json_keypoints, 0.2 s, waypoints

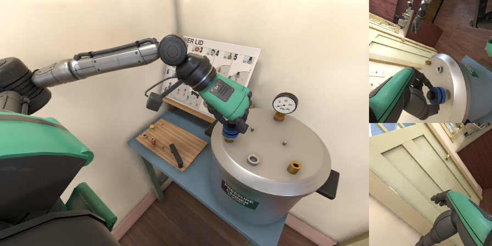R 365 -452 282, 96 22 -16, 23 -97 6, 96, tips 15 -12 123, 21 106 124, 4 106 125, -13 107 122, -28 104 102. L 409 154 319, 41 -4 -91, 10 100 0, 23, tips 14 -20 124, 15 -70 125, 7 -45 63, -10 -43 56, -22 -42 51. Base. Head 38 38. Camera 120 53 607, 55 48 -68, 61 -79 -7
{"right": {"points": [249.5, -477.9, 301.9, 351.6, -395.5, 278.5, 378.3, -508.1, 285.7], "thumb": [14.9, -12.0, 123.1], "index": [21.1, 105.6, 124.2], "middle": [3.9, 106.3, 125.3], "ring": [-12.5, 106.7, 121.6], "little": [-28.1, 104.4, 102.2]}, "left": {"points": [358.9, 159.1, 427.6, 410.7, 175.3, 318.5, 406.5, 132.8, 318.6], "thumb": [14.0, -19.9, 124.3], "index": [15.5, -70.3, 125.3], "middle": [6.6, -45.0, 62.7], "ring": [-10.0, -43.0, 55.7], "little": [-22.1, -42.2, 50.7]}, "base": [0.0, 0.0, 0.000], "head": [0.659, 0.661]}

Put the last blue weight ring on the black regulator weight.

{"right": {"points": [249.8, -478.1, 302.1, 351.9, -395.6, 279.1, 378.6, -508.3, 286.2]}, "left": {"points": [358.1, 158.5, 423.6, 410.0, 167.6, 314.9, 407.3, 140.6, 314.7], "thumb": [15.2, -34.0, 122.0], "index": [17.5, -55.8, 121.3], "middle": [6.6, -45.0, 62.6], "ring": [-10.1, -43.2, 55.6], "little": [-21.7, -42.2, 50.6]}, "base": [0.1, 0.0, 0.000], "head": [0.655, 0.662]}
